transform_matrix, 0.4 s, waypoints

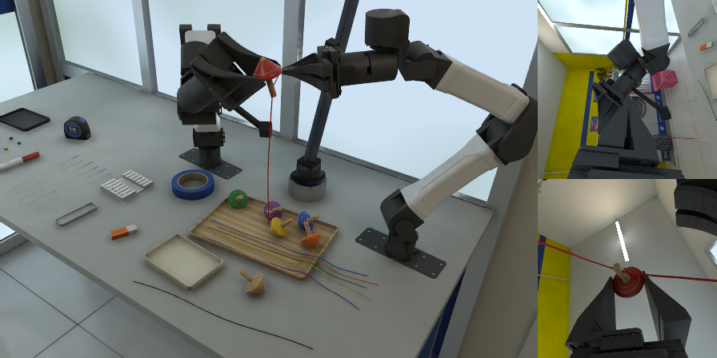R 340 129 458, 5 78 63, -95 -17 28, 48. L 224 72 420, 72 -69 -9, 3 16 -99, 0. Camera 933 603 750, -66 -52 -54, -63 78 2
right matrix: -0.321 -0.946 0.046 0.340 0.608 -0.168 0.776 0.129 -0.726 0.277 0.629 0.458; gripper: 0.048
left matrix: -0.695 0.033 0.718 0.224 -0.706 0.156 -0.691 0.072 -0.135 -0.987 -0.086 0.420; gripper: 0.000

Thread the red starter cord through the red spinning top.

right matrix: -0.314 -0.949 0.041 0.349 0.607 -0.167 0.777 0.131 -0.730 0.269 0.628 0.457; gripper: 0.043
left matrix: -0.689 0.027 0.724 0.219 -0.712 0.157 -0.684 0.067 -0.132 -0.987 -0.088 0.417
